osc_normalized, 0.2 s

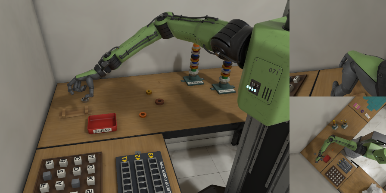R 496 -582 147, 51 40 -76, 74 -65 16, 33, tips 15 14 109, 15 80 111, 6 43 74, -10 40 66. Base. Camera 637 294 704, -40 -73 -56, -87 49 -2

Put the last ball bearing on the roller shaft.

[-0.026, -0.115, -0.088, 0.003, -0.015, -0.224, 0.31, 0.000, 0.000, 0.000, 0.000, 0.000, 0.000, 0.000, 0.000, 0.000, 0.000, 0.000, 0.000, 0.000, 0.000, 0.000]
